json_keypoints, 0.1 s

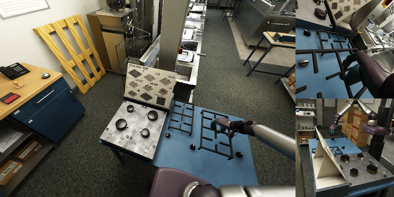R 516 -127 159, 0 0 -100, 70 71 0, 18, tips 15 28 124, 22 63 125, 8 60 125, -10 43 56, -22 42 51. Base. Camera 17 179 886, 62 23 -75, 35 -94 0
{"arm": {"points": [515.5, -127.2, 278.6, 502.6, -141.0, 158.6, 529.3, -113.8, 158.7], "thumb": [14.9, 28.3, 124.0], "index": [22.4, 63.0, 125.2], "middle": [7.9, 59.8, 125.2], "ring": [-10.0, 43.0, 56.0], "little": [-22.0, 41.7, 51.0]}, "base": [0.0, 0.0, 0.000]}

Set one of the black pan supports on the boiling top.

{"arm": {"points": [465.2, -99.8, 282.3, 456.7, -108.2, 162.3, 473.1, -91.5, 162.3], "thumb": [18.9, 60.5, 110.1], "index": [21.0, 46.9, 119.3], "middle": [5.4, 43.9, 116.3], "ring": [-10.2, 42.9, 55.9], "little": [-21.5, 41.5, 51.1]}, "base": [0.0, 0.2, 0.000]}
